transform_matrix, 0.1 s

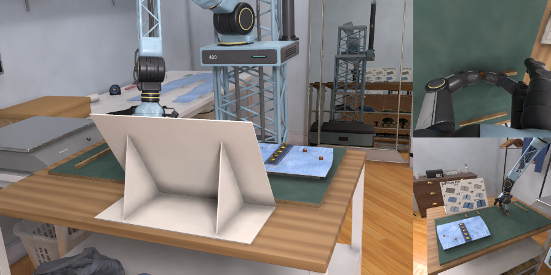R 769 -26 41, 20 -1 -98, 98 -7 20, 4, tips 0 -15 158, 30 97 175, 0 11 160, -30 97 175. Base. Camera 1952 777 520, -86 -43 -29, -43 90 -7
matrix: 0.073 0.977 0.200 0.769 0.997 -0.072 -0.011 -0.026 0.004 0.200 -0.980 0.041; gripper: 0.004; thumb: 0.000 -0.015 0.158; index: 0.030 0.097 0.175; middle: 0.000 0.011 0.160; ring: -0.030 0.097 0.175
base: 0.000 0.000 0.000

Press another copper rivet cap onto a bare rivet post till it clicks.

matrix: 0.073 0.977 0.200 0.765 0.997 -0.072 -0.011 -0.018 0.004 0.200 -0.980 0.057; gripper: 0.000; thumb: 0.000 -0.007 0.153; index: 0.030 0.096 0.176; middle: 0.000 -0.001 0.153; ring: -0.030 0.096 0.176
